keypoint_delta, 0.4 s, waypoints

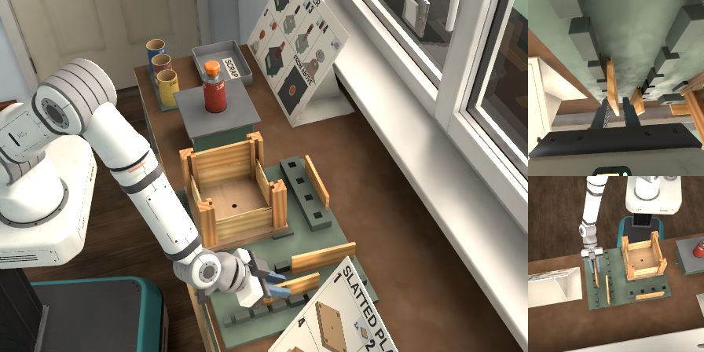R 17 1073 680, 70 68 23, -31 0 95, 24. Camera 1138, -1 73 68, 100 2 0

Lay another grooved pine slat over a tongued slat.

R500500499491499525506499479
